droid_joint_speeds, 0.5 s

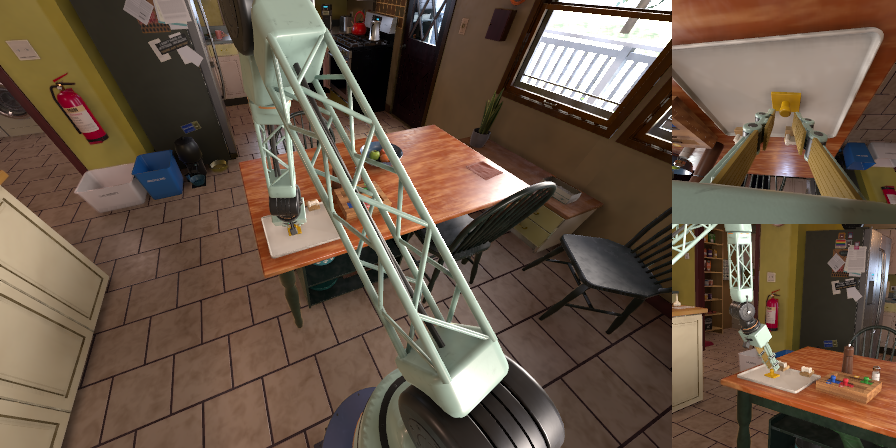R joints -10 51 122 27 -28 -5, 841 69 63, 55 -12 -83, 21 98 0, 36. Torso joints 157. Camera 55 180 838, 65 -26 -71, -37 -93 0

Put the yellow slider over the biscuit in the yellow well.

[0.00, 0.03, -0.01, -0.02, -0.02, 0.02, 0.80, 0.000]
